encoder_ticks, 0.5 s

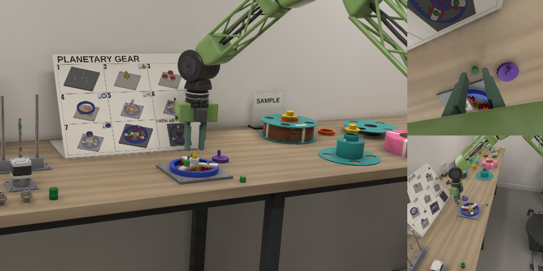R joints 1 47 84 0 49 33, 977 -17 27, 0 0 -100, -56 -83 0, 30. Torso joints 523. Base. Camera -38 1381 521, 56 -79 -25, -81 -59 6
2060,2587,3000,2051,2604,2423,30,523,0,0,2048

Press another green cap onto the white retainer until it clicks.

2060,2588,3002,2050,2600,2425,30,523,0,0,2048
